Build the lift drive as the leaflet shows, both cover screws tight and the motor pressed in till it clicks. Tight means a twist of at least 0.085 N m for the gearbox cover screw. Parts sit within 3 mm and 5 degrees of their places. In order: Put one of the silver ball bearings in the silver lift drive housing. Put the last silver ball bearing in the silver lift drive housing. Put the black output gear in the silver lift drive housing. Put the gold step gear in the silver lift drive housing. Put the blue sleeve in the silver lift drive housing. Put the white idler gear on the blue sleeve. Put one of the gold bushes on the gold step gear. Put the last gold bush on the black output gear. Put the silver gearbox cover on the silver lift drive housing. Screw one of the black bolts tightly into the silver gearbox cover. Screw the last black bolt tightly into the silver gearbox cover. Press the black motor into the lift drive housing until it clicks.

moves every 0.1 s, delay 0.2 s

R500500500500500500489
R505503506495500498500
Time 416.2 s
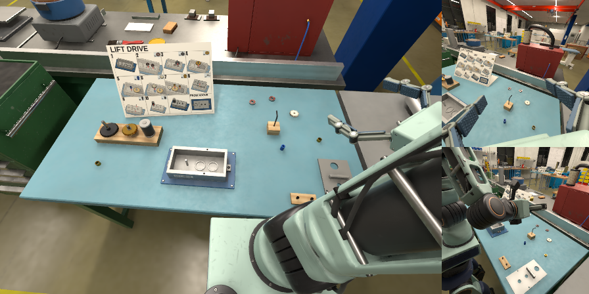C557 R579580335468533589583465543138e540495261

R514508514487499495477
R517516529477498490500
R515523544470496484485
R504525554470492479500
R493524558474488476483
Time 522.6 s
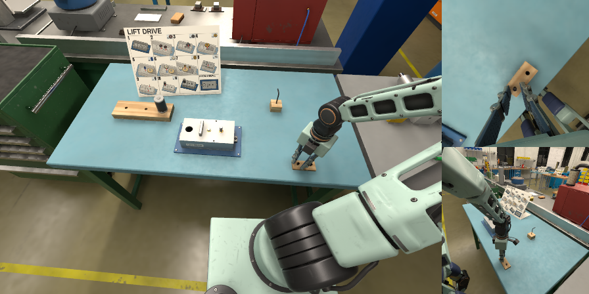C557 R576662339501600501573500432016e596526285

hold
hold
hold
R500498500
R499495500e500499497
R497490501e499497495
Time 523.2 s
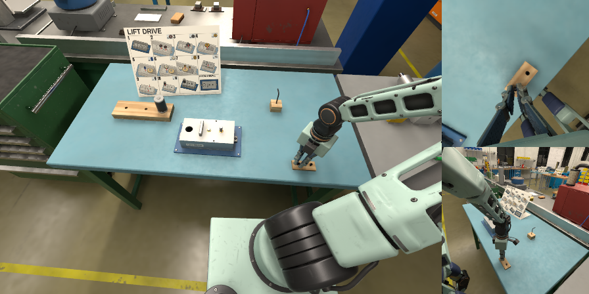C557 R576662339501600501573500432009e596526285

R494486504500498500500
R483483512500495500500
R471482520499492499500
R461483527499489500500
R454484531500486500500
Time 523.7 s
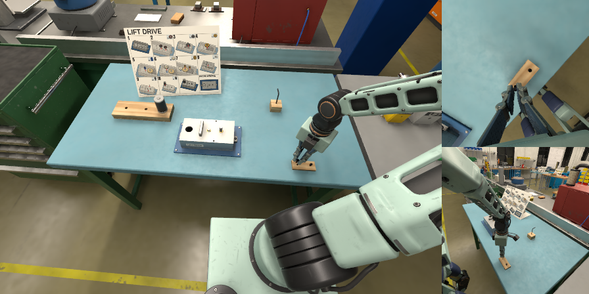C557 R571655342501600501576500435009e593523286

R453485533500486500500
R453485533500486501500e489509531
R452485534500486501500e488511532
R452485533501486501500e484511533
R451485533501486500500e480510533
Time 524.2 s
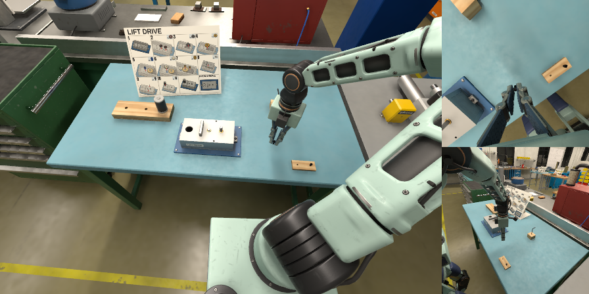C557 R546647359501600500590499457009e586526303

R452486531501486500500e478511533
R450488530501486500500e475513533
R449492528501486501500
R446496524500486501500
R448500518500487500500
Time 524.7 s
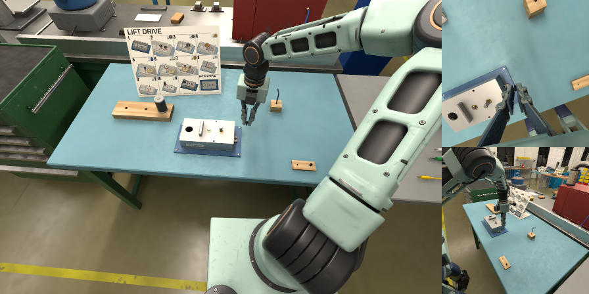C557 R519639377501600501598499482009e572533322

R454504510501488500500
R464508503502491500500
R480509499501495501500
R491509498500497501500
R498505499
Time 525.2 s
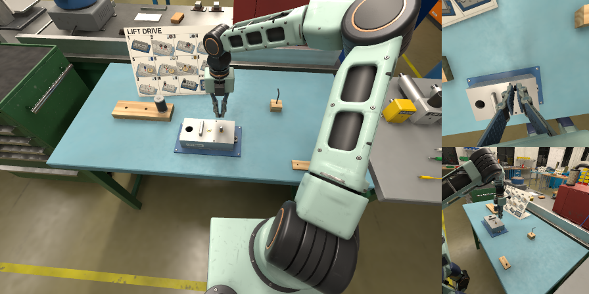C557 R496641383501600501600499503009e559539333

hold
hold
hold
hold
R500503502
R500506504
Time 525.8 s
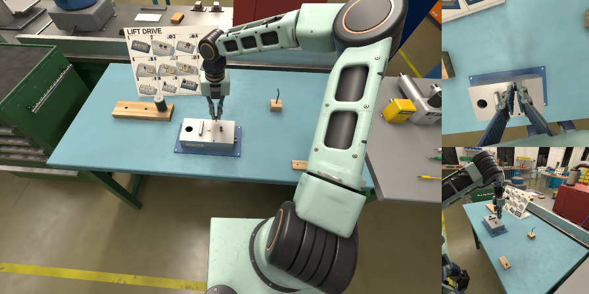C557 R495643383501600501600499504009e559540333

R500505503
R500503501
R501503500
R501503500
R500503500e502504502
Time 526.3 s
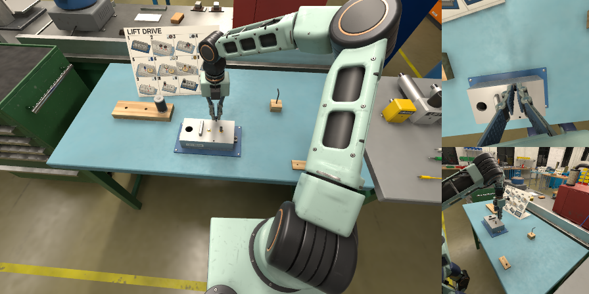C557 R495645384501600501600499504009e558541334

R500503500
R500503500
R500502500
hold
hold
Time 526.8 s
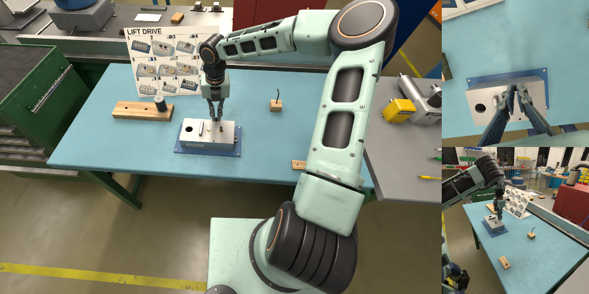C557 R495646384501600501600499504009e559543335

hold
R500501500
R500502500
R500504500
R500504500
R500504500
R500503500
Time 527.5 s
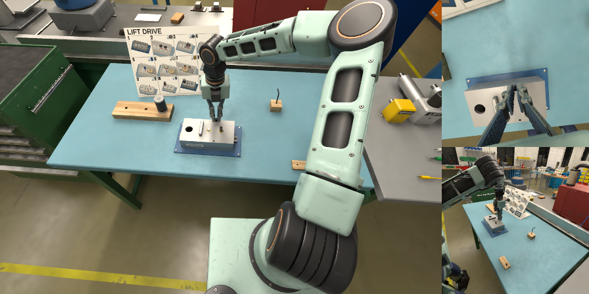C557 R495648384501600501600499504009e558543335

hold
hold
R501500500500523500500
R501500500500547500500
R501501500500557499500e488486495
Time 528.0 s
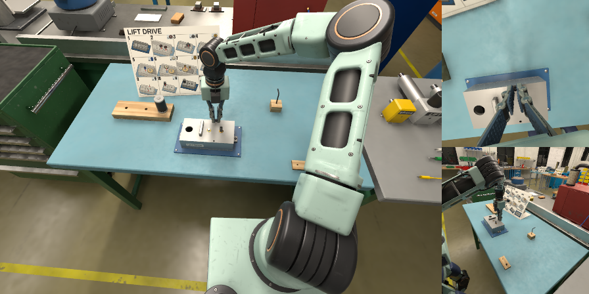C557 R494649384500600501600500501009e558543335

R501501500500556499500
R501501500500556499500
R501501500500556499500e485487495
R501501500500557500500
R501501500500555500500
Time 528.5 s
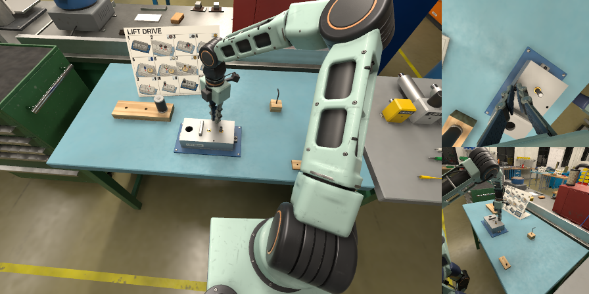C557 R494648384500600501552501414009e550535333

R501501500500556499500
R501501499500556499500e483489495
R501501499500557500500
R501501499499556500500
R501501499499557500500
